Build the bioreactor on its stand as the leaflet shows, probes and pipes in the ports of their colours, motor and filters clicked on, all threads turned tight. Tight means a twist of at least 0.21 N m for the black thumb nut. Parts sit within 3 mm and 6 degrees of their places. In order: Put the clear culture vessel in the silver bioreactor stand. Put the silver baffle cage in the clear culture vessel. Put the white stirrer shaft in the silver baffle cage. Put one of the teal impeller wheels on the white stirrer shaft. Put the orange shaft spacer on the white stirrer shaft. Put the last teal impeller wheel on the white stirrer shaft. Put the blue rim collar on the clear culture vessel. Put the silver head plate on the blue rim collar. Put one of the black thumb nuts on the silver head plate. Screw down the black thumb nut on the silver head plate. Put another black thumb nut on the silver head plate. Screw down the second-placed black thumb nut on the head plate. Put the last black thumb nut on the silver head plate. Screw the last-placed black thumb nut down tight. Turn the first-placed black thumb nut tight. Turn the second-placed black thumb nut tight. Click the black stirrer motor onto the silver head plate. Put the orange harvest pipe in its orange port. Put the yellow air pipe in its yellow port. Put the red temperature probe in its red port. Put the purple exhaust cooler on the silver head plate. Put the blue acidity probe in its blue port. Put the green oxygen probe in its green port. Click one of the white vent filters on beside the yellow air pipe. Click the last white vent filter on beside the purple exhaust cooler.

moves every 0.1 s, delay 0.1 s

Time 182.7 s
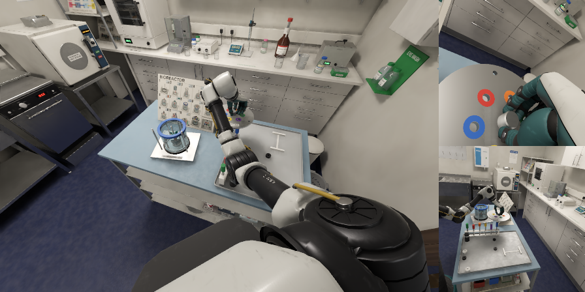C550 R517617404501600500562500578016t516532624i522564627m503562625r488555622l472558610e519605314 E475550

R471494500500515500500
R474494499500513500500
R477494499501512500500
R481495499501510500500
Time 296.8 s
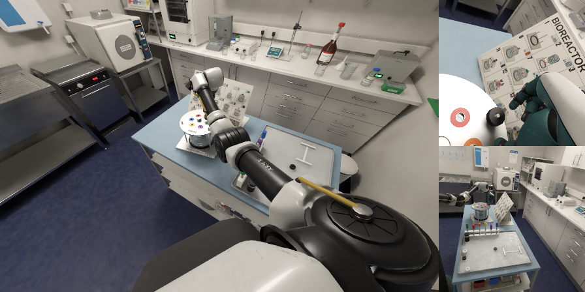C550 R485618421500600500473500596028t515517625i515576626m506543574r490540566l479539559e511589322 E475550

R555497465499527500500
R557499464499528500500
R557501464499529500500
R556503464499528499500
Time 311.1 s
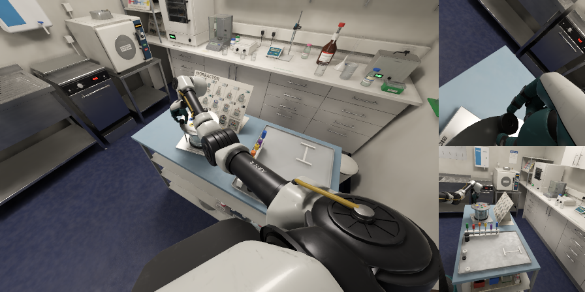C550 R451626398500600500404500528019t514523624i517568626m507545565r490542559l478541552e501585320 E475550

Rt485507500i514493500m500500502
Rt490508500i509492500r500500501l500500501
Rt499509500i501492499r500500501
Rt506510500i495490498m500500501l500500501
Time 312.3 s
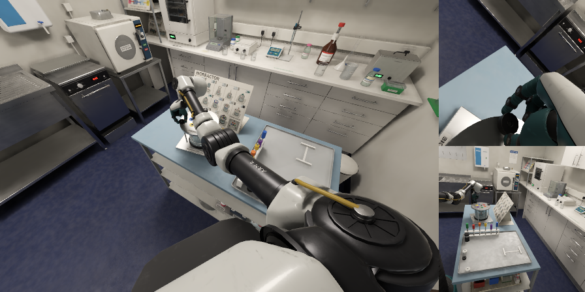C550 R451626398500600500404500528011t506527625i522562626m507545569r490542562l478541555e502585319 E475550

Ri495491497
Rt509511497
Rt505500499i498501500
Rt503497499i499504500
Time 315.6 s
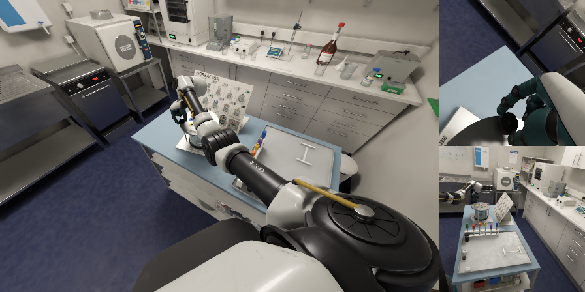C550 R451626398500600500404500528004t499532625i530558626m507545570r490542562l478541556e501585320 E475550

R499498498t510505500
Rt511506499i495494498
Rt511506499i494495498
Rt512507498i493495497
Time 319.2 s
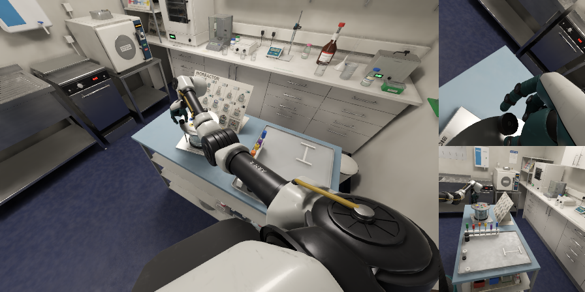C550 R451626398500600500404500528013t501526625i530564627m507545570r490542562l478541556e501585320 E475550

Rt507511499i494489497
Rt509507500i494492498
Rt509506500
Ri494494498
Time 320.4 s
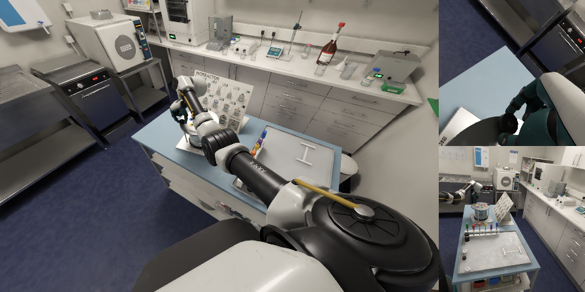C550 R451626398500600500404500528014t513525625i516565626m507545570r490542562l478541556e502585319 E475550

Rt502497500i499504500
Rt499497500i501503500
Rt492499500i507501500
Rt485503500i513496500
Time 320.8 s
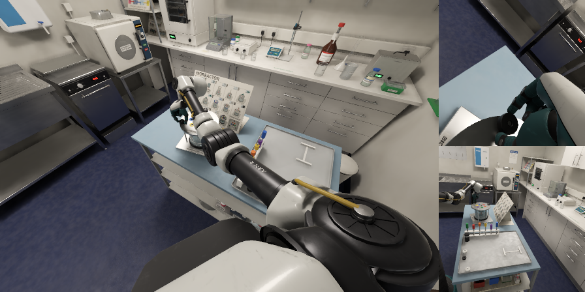C550 R451626398500600500404500528019t517523625i515569626m507545570r490542562l478541556e501585320 E475550

Rt483507500i515493500
Rt489509500i510492499
Rt498510500i502491499
Rt506511499i496490498
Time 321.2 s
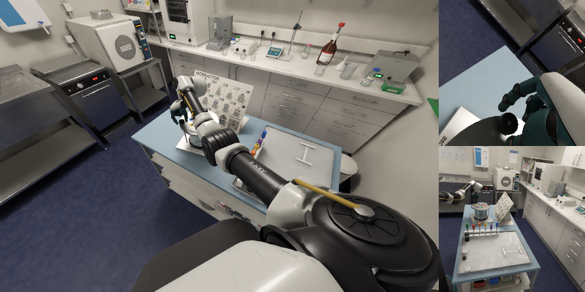C550 R451626398500600500404500528011t498528625i531563626m507545570r490542562l478541556e501585320 E475550

Rt509510499i494490498
R499499498t510507500i495493498
Ri495494498
Rt510506499i494494497
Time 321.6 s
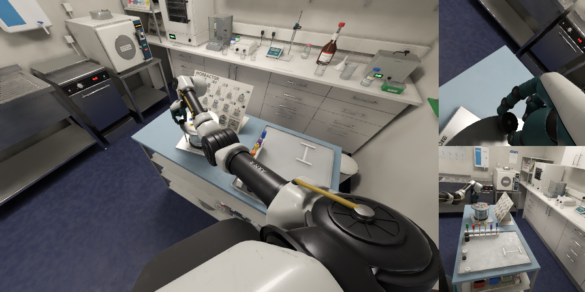C550 R451626398500600500404500528004t500532625i530558626m507545570r490542562l478541556e501585320 E475550

Rt511506498i493495497
Rt513507498i493495497
Rt513508498i493494498
Rt512510498i493493498
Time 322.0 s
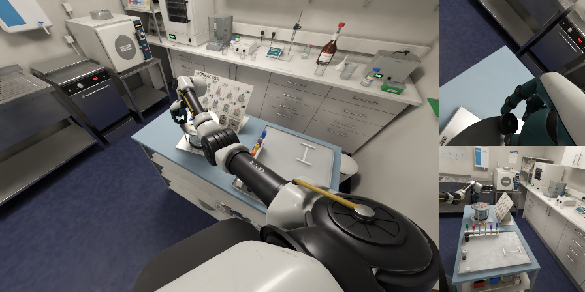C550 R451626398500600500404500528010t505528625i524561626m507545570r490542562l478541556e501585320 E475550

Rt511511497
hold
Rt504500500i498501500
Rt502496500i498504500
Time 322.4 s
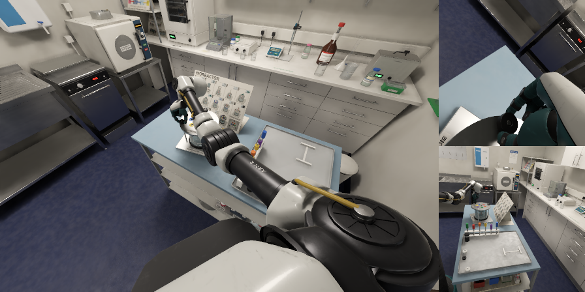C550 R451626398500600500404500528013t515526625i516564626m507545570r490542562l478541556e501585319 E475550

Ri499505500
Rt495498499i504503499
Rt488501500i512499500
Rt483506500i515494500
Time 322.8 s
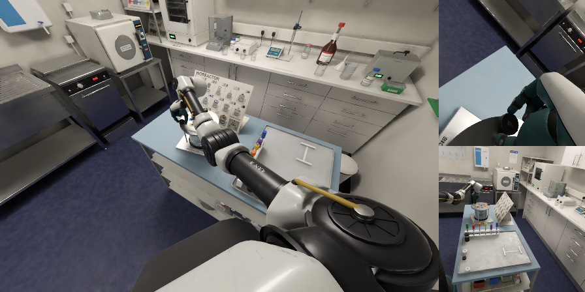C550 R451626398500600500404500528019t515522625i516569626m507545570r490542562l478541556e501585320 E475550

Rt486508500i513492500
Rt495509499i505492499
Rt504510499i498491498
Rt508511499i494489498
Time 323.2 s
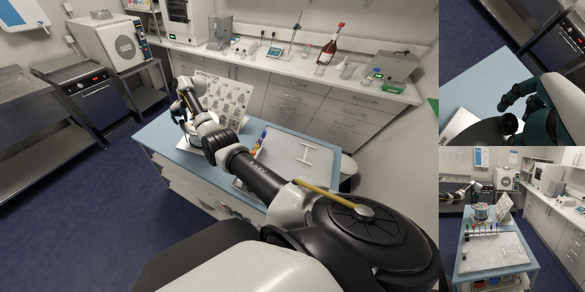C550 R451626398500600500404500528008t498530625i532561626m507545570r490542562l478541556e501585319 E475550

Rt509507500i494493498
Rt509506500
Rt510506500i495495498
Rt510506499i494495498
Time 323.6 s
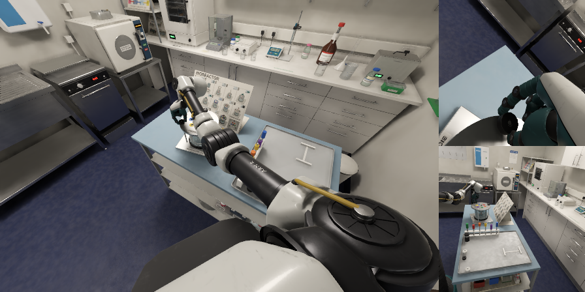C550 R451626398500600500404500528005t501531625i528558626m507545570r490542562l478541556e501585320 E475550

Rt511506498i493495497
Rt512507498i493494497
Rt512509497i494493497
Rt511510498i495492498
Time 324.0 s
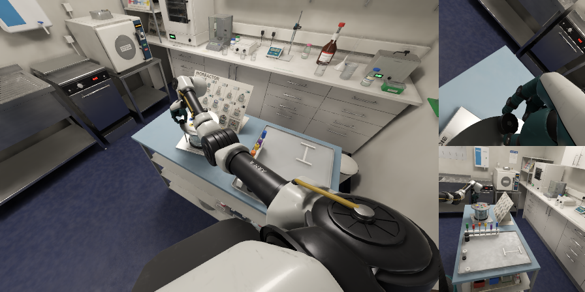C550 R451626398500600500404500528011t507527625i522562626m507545570r490542562l478541556e501585319 E475550

Rt510511497
Rt505500499i497501500
Rt503497500i498503500
Rt502496500i499505500
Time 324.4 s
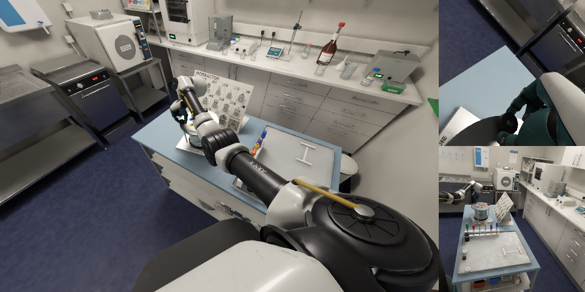C550 R451626398500600500404500528014t515526625i515565626m507545570r490542562l478541556e501585319 E475550

Rt498497500i502504500
Rt491500500i509501500
Rt484504500i514496500
Rt484508500i515492500
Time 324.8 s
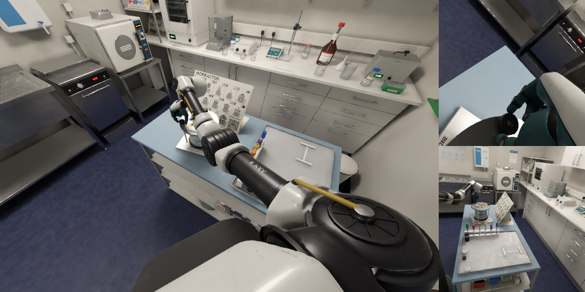C550 R451626398500600500404500528020t513522625i518569626m507545570r490542562l478541556e501585320 E475550

Rt491509499i508492499
Rt500510500i500491499
Rt507510500i495490498
Rt508510499i494490497
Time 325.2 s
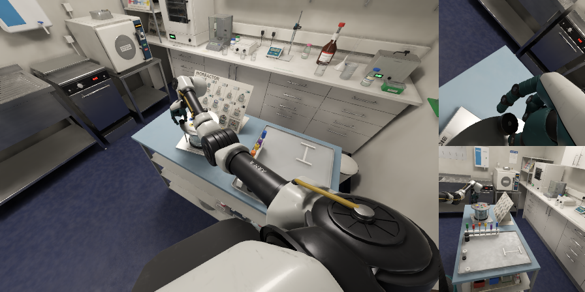C550 R451626398500600500404500528006t498531624i531560626m507545570r490542562l478541556e501585319 E475550

Rt509506500i495493498
Rt509505499i495494498
Rt510505499i494495498
Rt511506498i493495497
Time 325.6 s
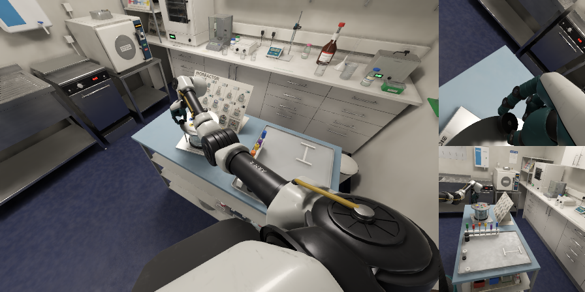C550 R451626398500600500404500528005t501532625i528558626m507545570r490542562l478541556e501585320 E475550

Rt512507498i493494497
Rt513508498i494494497
Rt512509498i494492498
Rt511510498
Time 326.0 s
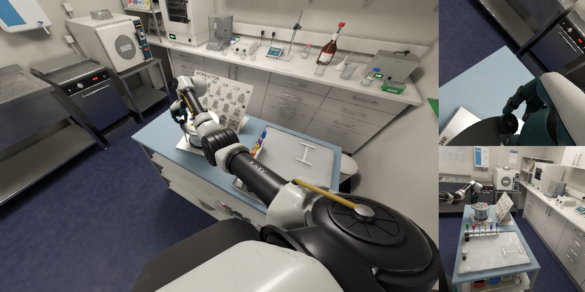C550 R451626398500600500404500528012t507527625i521563626m507545570r490542562l478541556e501585319 E475550

Rt509511497
Rt504499500i498502500
Rt503496499i499504499
Rt501496499i500504499
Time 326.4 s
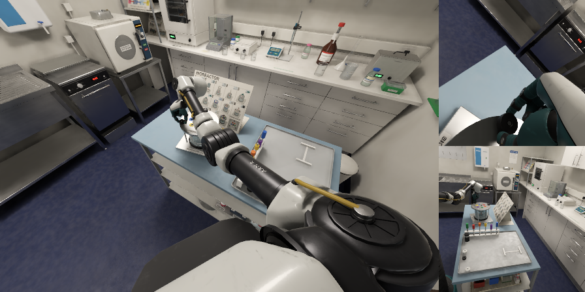C550 R451626398500600500404500528015t515525625i515565627m507545570r490542562l478541556e501585319 E475550

Rt494498500i506502500
Rt486502500i512498500
Rt483507500i515494500
Rt488509500i511492500
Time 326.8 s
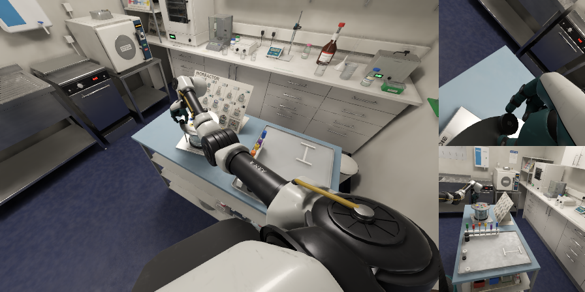C550 R451626398500600500404500528019t510522624i521568626m507545570r490542562l478541556e501585320 E475550

Rt497509500i504492499
Rt505510500i497490499
Rt508511499i494489497
Rt509507500i495493498
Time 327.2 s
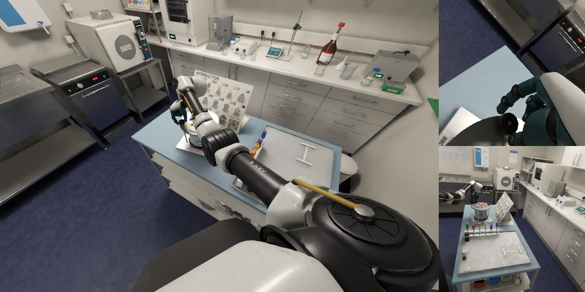C550 R451626398500600500404500528005t499531625i531558626m507545570r490542562l478541556e501585320 E475550

Ri495494498
Rt510506499i494494497
Rt511506498i494494497
Rt512506498i493494497
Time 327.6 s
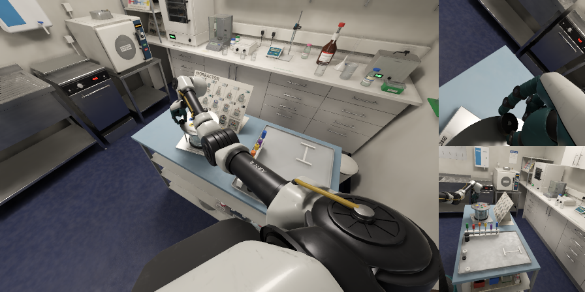C550 R451626398500600500404500528007t502530625i527560626m507545570r490542562l478541556e501585320 E475550

Rt513507498i493494497
Rt513509498i493493497
Rt512510498i494491498
hold
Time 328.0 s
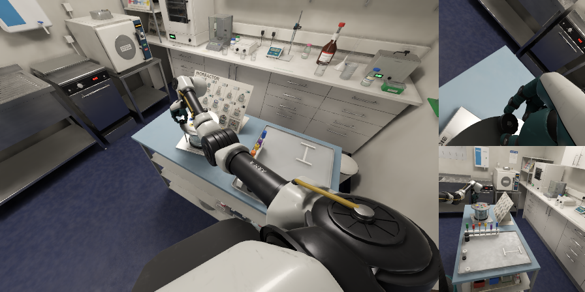C550 R451626398500600500404500528014t511526625i519564626m507545570r490542562l478541556e501585319 E475550

Rt504501500i497500500
Rt503498499i499503499
Rt501497499i499504499
Rt497498499i503503499
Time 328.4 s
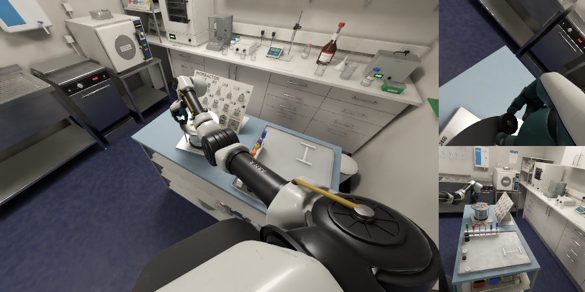C550 R451626398500600500404500528017t516523625i515567626m507545570r490542562l478541556e501585319 E475550

Rt489501500i510500500
Rt484505500i515495500
Rt485508500i514492500
Rt493509500i507492500
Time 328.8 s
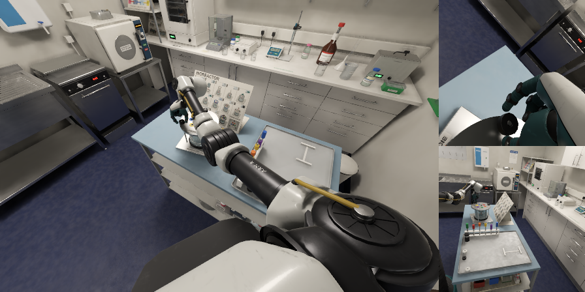C550 R451626398500600500404500528015t503525624i528566626m507545570r490542562l478541556e501585320 E475550

Rt502510500i499491499
Rt507511500i494489498
Rt510508500i494492498
hold
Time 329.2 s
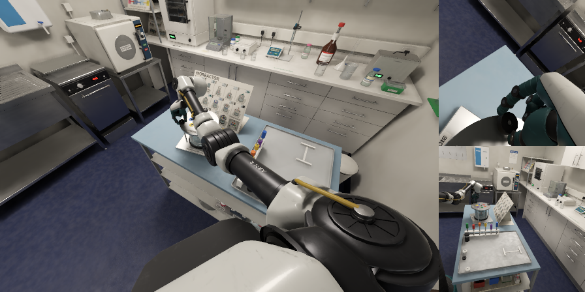C550 R451626398500600500404500528004t500532625i530557626m507545570r490542562l478541556e501585320 E475550

Rt510506499i495494498
Rt510507499i494495498
Rt511507498i493495497
Rt512508498i493494497
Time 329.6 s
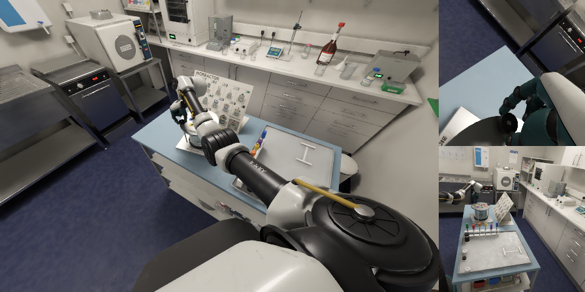C550 R451626398500600500404500528009t503529625i526560626m507545570r490542562l478541556e501585320 E475550

Rt512509497i493493497
Rt511510497i494492497
Rt510511497
R500498498t505501500i497501500
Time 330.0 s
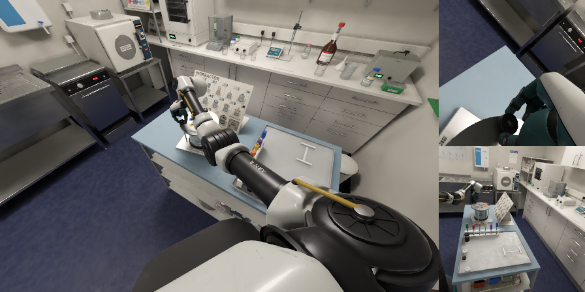C550 R451626398500600500404500528013t513526625i516564626m507545570r490542562l478541556e501585319 E475550

Rt504498500i499503500
Rt502496500i499505500
Rt499497500i501504500
Rt492499500i507502500
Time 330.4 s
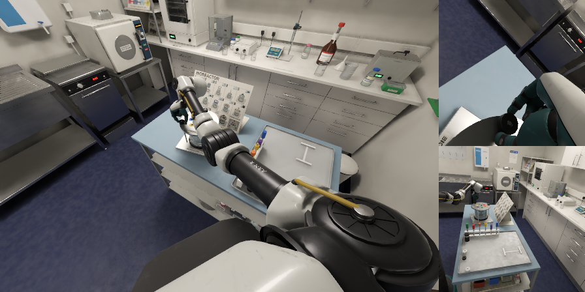C550 R451626398500600500404500528018t517523625i515568626m507545570r490542562l478541556e501585319 E475550

Rt485503500i513497500
Rt483508500i515493500
Rt489509500i510492500
Rt499510499i502491499
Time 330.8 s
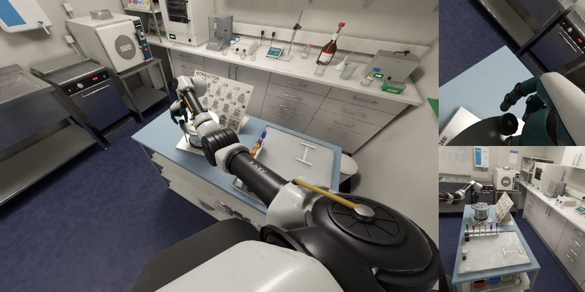C550 R451626398500600500404500528013t499526625i530564626m507545570r490542562l478541556e501585319 E475550

Rt507511499i496490498
Rt509510499i494489498
Rt509506500i495493499
Rt509505500i495494498
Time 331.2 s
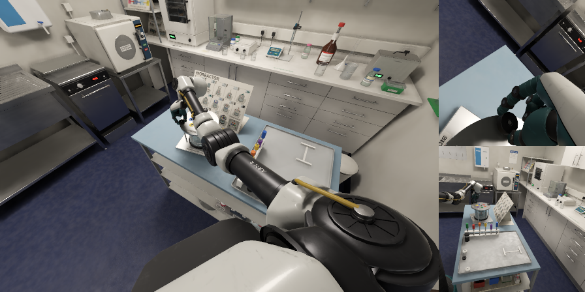C550 R451626398500600500404500528003t500533625i529557626m507545570r490542562l478541556e501585319 E475550

Rt510505499i494495497
Rt511506499i494495497
Rt512506498i493495497
Rt512507497i493494497
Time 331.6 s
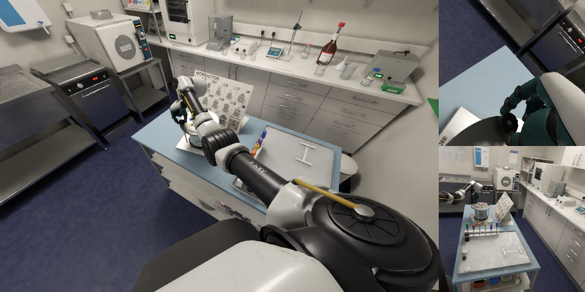C550 R451626398500600500404500528009t504529625i525561626m507545570r490542562l478541556e502585319 E475550

Rt512509497i493493497
Rt511510498
Rt509511498i498491498
Rt505500500i499502501
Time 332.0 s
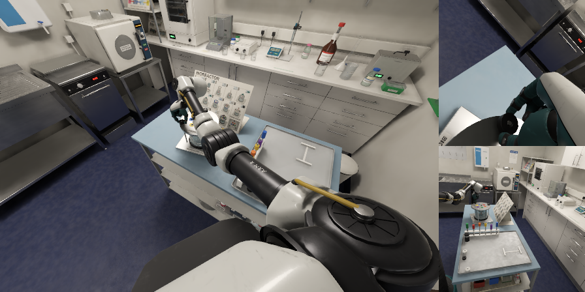C550 R451626398500600500404500528013t513526625i516564626m507545570r490542562l478541556e502585319 E475550

Rt503496499i499504500
Ri499504500
Rt495497500i504503500
Rt487501500i511499500
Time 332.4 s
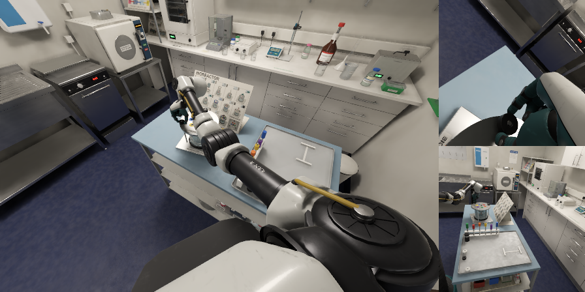C550 R451626398500600500404500528019t516523624i515568626m507545570r490542562l478541556e501585320 E475550

Rt483506500i516494499
Rt486508500i513492500
Rt495509500i505492499
Rt503510500i497491499
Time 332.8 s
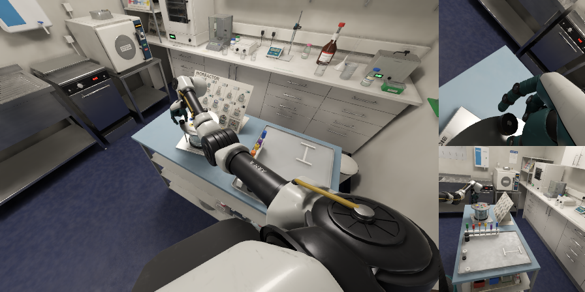C550 R451626398500600500404500528011t498528624i532562626m507545570r490542562l478541556e501585319 E475550

Rt508511499i493489497
Rt510507500i495493498
hold
Rt509506500i495494498
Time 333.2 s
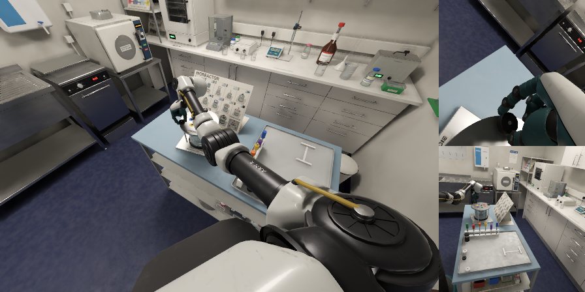C550 R451626398500600500404500528004t501532625i529558626m507545570r490542562l478541556e501585320 E475550

Rt510506499i494494498
Rt512506498i493495497
Rt513507498i493494497
Rt513508498i493493497
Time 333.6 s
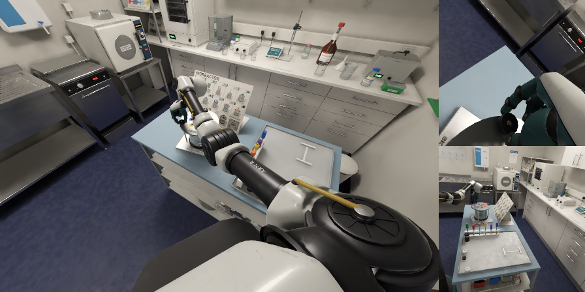C550 R451626398500600500404500528010t504528625i524562626m507545570r490542562l478541556e501585320 E475550

Rt512510498i494492498
Rt511511497
Rt506501499i497500500
Rt504498499i499503499
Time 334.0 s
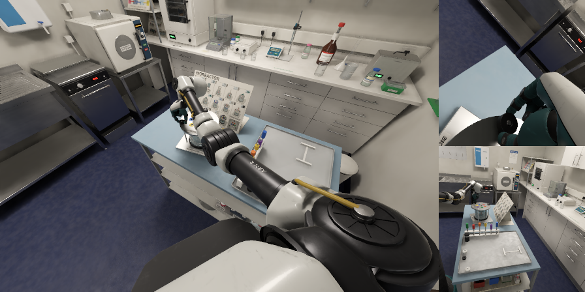C550 R451626398500600500404500528014t514526625i516565627m507545570r490542562l478541556e501585319 E475550

Rt502496500i499504500
Rt498497500i502503500
Rt490499500i508500500
Rt484504500i514496500
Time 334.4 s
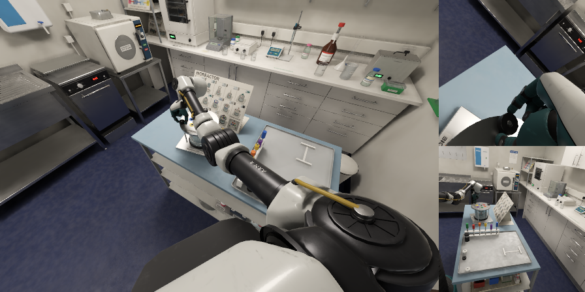C550 R451626398500600500404500528019t515522624i516569626m507545570r490542562l478541556e501585320 E475550

Rt484508500i515493500
Rt491509500i509492500
Rt500510500i500491499
Rt507511499i494489497
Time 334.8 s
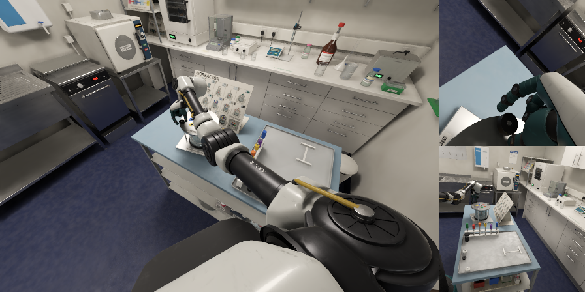C550 R451626398500600500404500528008t498530625i532561626m507545570r490542562l478541556e501585320 E475550

Rt509510499i494490497
Rt509507500i495493498
Rt510506500
Rt511506499i494494497
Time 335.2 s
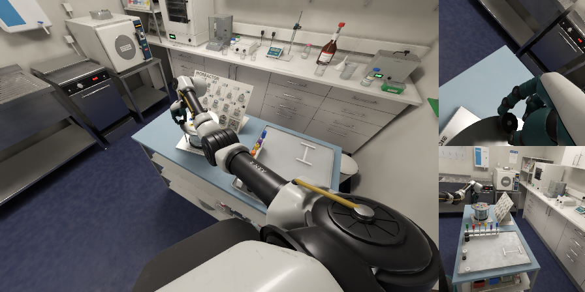C550 R451626398500600500404500528005t500532625i529559626m507545570r490542562l478541556e501585319 E475550

Rt511506498i493494497
Rt513506498i493494497
Rt513508498i493493497
R500498498t513509498i494492497
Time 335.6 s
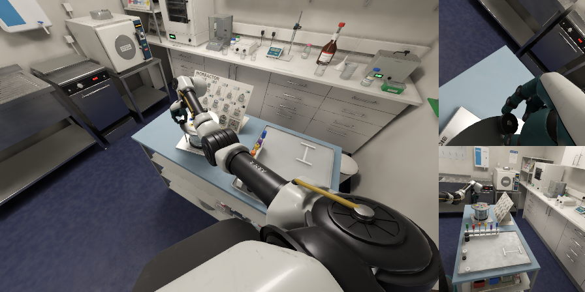C550 R451626398500600500404500528012t506527625i523563626m507545570r490542562l478541556e502585319 E475550

Rt511511497i495491497
Rt509512497
Rt504500500i498501500
Rt503497500i499504500
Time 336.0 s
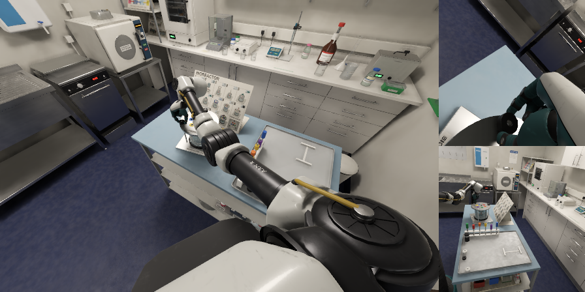C550 R451626398500600500404500528014t515525625i515565626m507545570r490542562l478541556e502585319 E475550

Rt500497500
Rt494498500i506502500
Rt486502500i512498500
Rt483507500i516494500
